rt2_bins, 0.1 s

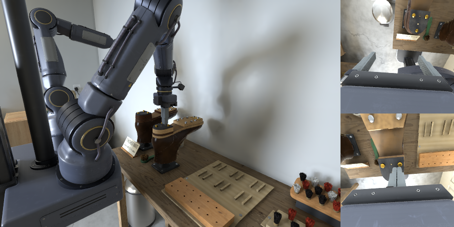R 411 -73 232, 0 0 -100, -1 -100 0, 0. L 364 258 341, 0 0 -100, 0 -100 0, 110. Base. Camera -43 -671 473, 61 75 -27, 78 -63 0

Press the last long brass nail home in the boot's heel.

0 119 132 128 128 128 128 243 128 128 128 128 128 128 0 128 128 128
